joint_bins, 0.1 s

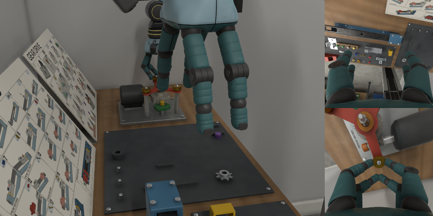R joints 15 92 -57 87 95 -48 20, 318 -564 956, 1 0 -100, 91 -42 1, 20, tips 18 -18 130, 19 18 130, -19 5 125, -19 -5 125. L joints 73 40 -70 98 -102 100 -36, 489 162 1156, 0 0 -100, 0 -100 0, 112, tips 19 66 131, 19 -66 131, -19 -66 131, -19 66 131. Torso joints 900. Base. Camera 627 473 1286, -28 -88 -39, -95 31 -2

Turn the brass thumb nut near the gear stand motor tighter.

127 129 128 129 128 129 143 11 128 128 128 128 128 128 128 128 128 128 128 128 128 128 128 128 128 128 128 255 128 128 128 128 128 128 128 128 128 128 128 128 128 128 128 128
